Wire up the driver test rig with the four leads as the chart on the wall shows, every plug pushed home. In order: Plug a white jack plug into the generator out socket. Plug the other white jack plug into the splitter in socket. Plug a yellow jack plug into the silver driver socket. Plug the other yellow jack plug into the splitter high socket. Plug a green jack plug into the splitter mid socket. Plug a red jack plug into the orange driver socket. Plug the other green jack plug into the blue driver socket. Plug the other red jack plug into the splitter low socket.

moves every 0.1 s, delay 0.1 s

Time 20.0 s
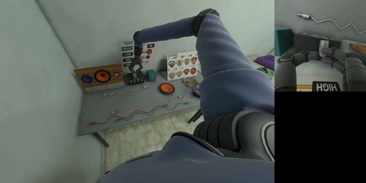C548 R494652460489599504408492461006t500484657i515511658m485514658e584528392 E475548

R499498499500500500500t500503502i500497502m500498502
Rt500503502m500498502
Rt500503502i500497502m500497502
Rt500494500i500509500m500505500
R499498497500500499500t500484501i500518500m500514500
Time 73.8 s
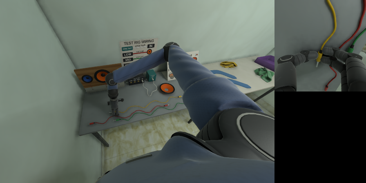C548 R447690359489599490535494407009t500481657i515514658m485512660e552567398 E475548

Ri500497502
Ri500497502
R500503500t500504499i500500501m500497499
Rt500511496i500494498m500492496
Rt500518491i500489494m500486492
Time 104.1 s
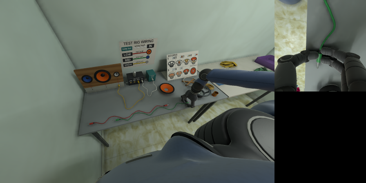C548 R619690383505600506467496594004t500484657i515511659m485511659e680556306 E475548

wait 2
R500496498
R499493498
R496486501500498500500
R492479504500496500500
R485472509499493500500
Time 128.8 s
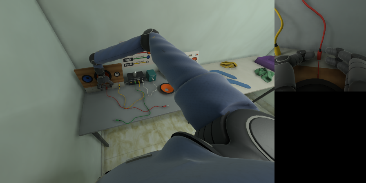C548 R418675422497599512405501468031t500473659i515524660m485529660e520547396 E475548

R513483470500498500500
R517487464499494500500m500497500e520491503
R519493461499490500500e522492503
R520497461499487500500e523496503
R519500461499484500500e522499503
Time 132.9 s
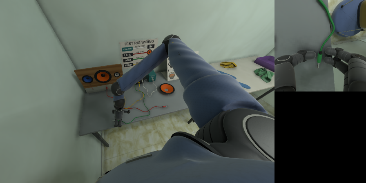C548 R459691338486599493502494400022t500477658i515521659m485520660e550557399 E475548

R499502499t500502501i500496501m500495500
Rt500502501i500496501m500495500
Rt500503501i500496501m500495500
R499502498t500503501i500496501m500495500
Rt500503501i500496501m500495500
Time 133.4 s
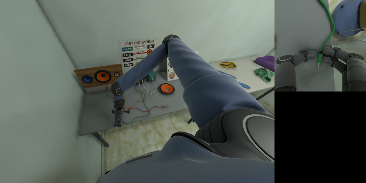C548 R459691339486599493502494400012t500481658i515516659m485514660e550557399 E475548

Rt500504500i500496501m500495500
Rt500499500i500496501m500501500
R499503498i500496501
hold
Rt500499501i500497502
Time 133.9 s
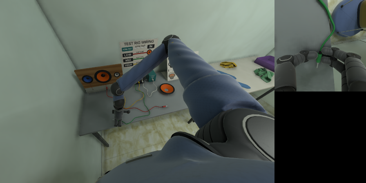C548 R459691338486599493502493400009t500481657i515511658m485513660e550557399 E475548

R500502500i500497502
Ri500497502
R500503500i500497501
Rt500507498i500497499m500494498
Rt500514493i500491496m500489494
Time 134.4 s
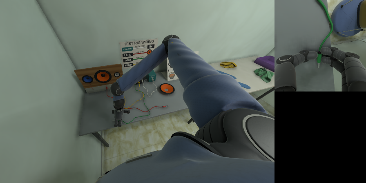C548 R459691338486599493502493400007t500481658i515509658m485513660e550557399 E475548

Rt500520489i500487493m500484491
hold
R500499499500500500500
R500498499i500486493
R499496499500500501500
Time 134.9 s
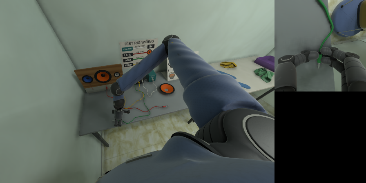C548 R459691338486599493502493400004t500485657i515509659m485512660e550557399 E475548

R498488501t500516491i500487494m500485492
R496479503501501500500t500513493i500489495m500488494
R491470508501504498500
R487465512501506497500e490471500
R482459518501508496500t500514492i500488494m500487493e486464499
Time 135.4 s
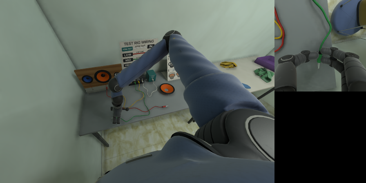C548 R456679342487599495497494400004t500484658i515509660m485512660e549548399 E475548

R480456522502510495500e484463498
R479455524502511495500t500515491i500487493m500486493e485463497
R478455524501511495500t500517490i500486492m500485492e483463495
R477456524501511495500t500519488i500484490m500483490
R476460524501511495500t500517489i500486491m500484491
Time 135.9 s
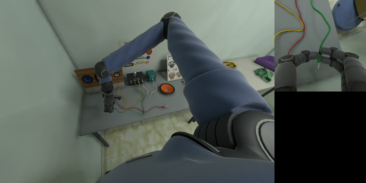C548 R444654357495600499475498403003t500485658i515509660m485512660e540528397 E475548

R474467525501512496500t500519488i500484491m500483490
R470476526501514497500t500518489i500485492m500484491
R464488526501516498500i500485491e473496496
R461497527501518499500t500516491i500487493m500486493e469502496
R459502528500519500500m500485492e468508496
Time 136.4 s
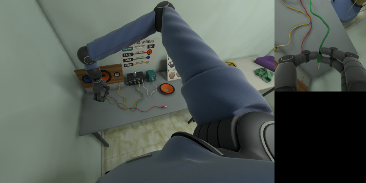C548 R426646371500600500448500414003t500485659i515509660m485512661e527522394 E475548

R458504529501519500500t500515491m500486492
R459507527501519500500t500517489i500486491m500484491e465504493
R460510527502519501500t500519488i500484490m500483490e465499491
R462514525503518502500t500520487i500483490e467507492
R465521523504518502500m500482489e471521495
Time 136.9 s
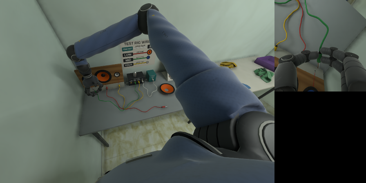C548 R407651385500600501424500435003t500485659i515509660m485511661e508524390 E475548

R468529520504518503500e473529496
R470535519506518504500
R472537517507518503500
R473537516506517503500
R477533516505514502500
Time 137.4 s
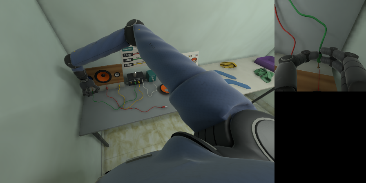C548 R390671397497599510406501465003t500485659i515509660m485511661e494540387 E475548

R482530516505511502500
R488523514504506501500e483518493
R493518511503503501500
R496510507
R499507504
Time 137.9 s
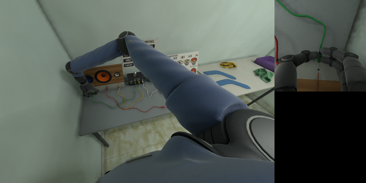C548 R386681403498599514404502474003t500485659i515509661m485511661e486549384 E475548

Rt500519488i500485490m500483490
Rt500515490i500487492m500486492
Rt500515491i500488493m500487493
hold
hold
R499499500
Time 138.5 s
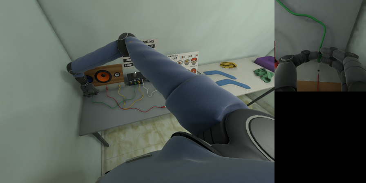C548 R385682404497599514404501473003t500485659i515509661m485512661e486550384 E475548

R498498502499499500500
R498498504498498500500
R498498504498498499500
R498499504498498499500
R498498504
